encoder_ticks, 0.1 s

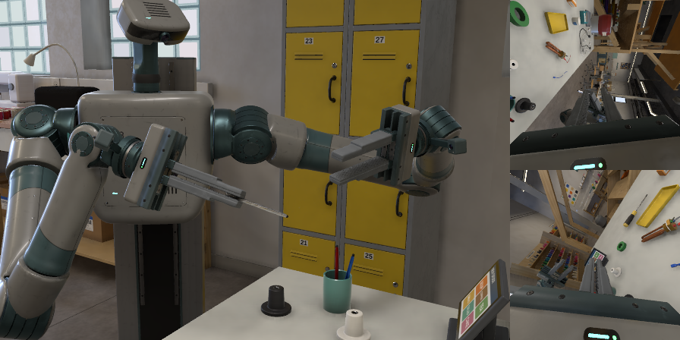R joints 47 -5 -36 127 -141 82 81, 524 200 226, 40 88 -25, 21 -35 -91, 5. L joints -27 73 49 123 -45 47 61, 488 368 266, 57 -80 -16, 26 -1 97, 30. Torso joints 547. Camera 1311 192 427, -98 5 -20, 5 100 1
2583,1992,1640,3493,448,2986,2975,5,1744,2881,2608,3448,1531,2583,2739,30,547

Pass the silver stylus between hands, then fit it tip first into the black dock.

2650,1999,1603,3469,502,3037,2928,0,1744,2878,2613,3444,1536,2594,2736,30,547
